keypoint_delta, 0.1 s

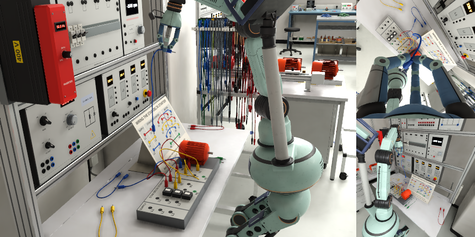R -60 258 1477, -26 97 -2, 1 3 100, 5, tips 0 -21 145, 5 0 146, -5 2 146. Base. Camera 881, -1 36 93, 100 3 0

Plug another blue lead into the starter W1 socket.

R459513468481492478472493499t500516492i477490483m524487482
